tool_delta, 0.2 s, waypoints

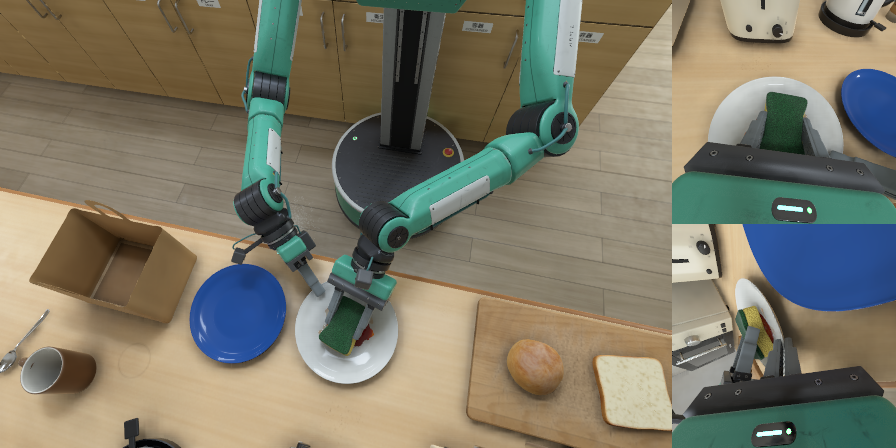R -106 748 202, 47 60 -65, -36 80 49, 4. L -51 731 128, -39 63 -68, -87 0 49, 49. Camera 771, -8 91 42, 100 9 0

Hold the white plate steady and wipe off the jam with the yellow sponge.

R500501500499500500496 L498494498500500500499
